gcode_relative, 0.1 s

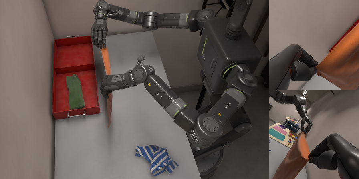R 569 -177 336, 10 67 -74, 10 73 67, 0, tips 15 45 125, 22 51 126, 5 49 126, -13 47 122, -28 49 109. L 571 124 338, 25 -8 -96, -92 30 -26, 0, tips 12 -49 122, 22 -51 126, 4 -52 128, -13 -47 122, -27 -48 109. Base. Camera 572 825 1234, -10 -61 -79, -99 16 0

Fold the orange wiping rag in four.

G4 P0
